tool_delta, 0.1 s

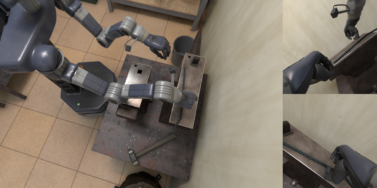R 212 778 241, 7 98 16, 99 -5 -16, 14, tips 17 27 106, 17 67 107, 7 44 74, -10 41 66, -22 39 59. L 118 752 465, 46 87 -19, -80 50 33, 3, tips 15 -38 125, 21 -56 126, 4 -55 125, -12 -56 122, -27 -58 109. Camera 1646, 0 95 32, 100 0 0

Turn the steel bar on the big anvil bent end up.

R478493490486499507501t500500500i500500500m500500500r500500500l500500500 L500500500t500500500m500500500r500500500l500500500
